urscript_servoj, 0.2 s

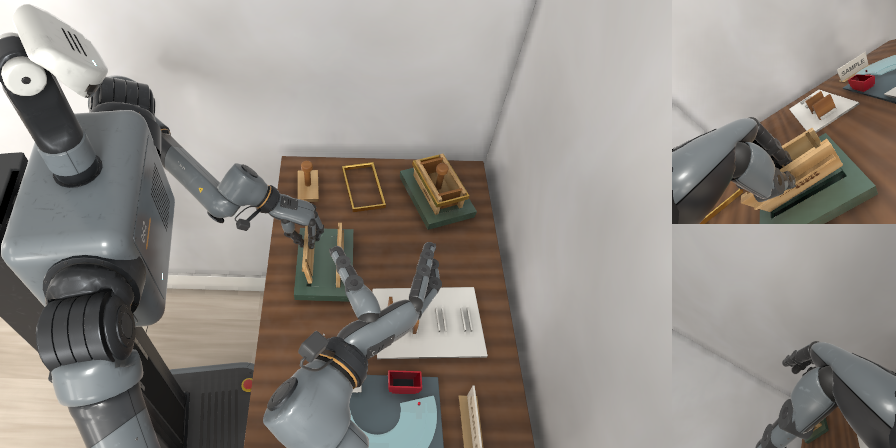R joints 7 44 24 120 -76 59 -118, 467 -193 1443, 5 100 3, 99 -5 -10, 96, tips 17 -13 122, 29 106 123, 6 107 125, -18 107 121. L joints -26 54 -37 134 -20 -42 66, 377 173 971, 18 -14 -97, -98 10 -20, 4, tips 16 -34 124, 24 -54 126, 6 -55 124, -14 -43 56. Torso joints 825. Camera 364 -571 2024, 7 60 -80, 99 -11 0
servoj([0.1228, 0.7745, 0.4236, 2.0871, -1.3244, 1.0229, -2.0566]) # right
rq_move(0) # right
set_thumb([0.017, -0.013, 0.122]) # right
set_index([0.029, 0.106, 0.123]) # right
set_middle([0.006, 0.107, 0.125]) # right
set_ring([-0.018, 0.107, 0.121]) # right
servoj([-0.4513, 0.9377, -0.6480, 2.3348, -0.3412, -0.7397, 1.1527]) # left
rq_move(246) # left
set_thumb([0.016, -0.034, 0.124]) # left
set_index([0.024, -0.054, 0.126]) # left
set_middle([0.006, -0.055, 0.124]) # left
set_ring([-0.014, -0.043, 0.056]) # left
set_torso([0.825])

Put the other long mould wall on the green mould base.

servoj([0.1213, 0.7745, 0.4256, 2.0895, -1.3241, 1.0230, -2.0558]) # right
servoj([-0.4543, 0.9329, -0.6487, 2.3269, -0.3460, -0.7343, 1.1536]) # left
rq_move(255) # left
set_thumb([0.023, -0.070, 0.107]) # left
set_index([0.022, -0.032, 0.116]) # left
set_middle([0.006, -0.040, 0.116]) # left
set_ring([-0.013, -0.043, 0.056]) # left
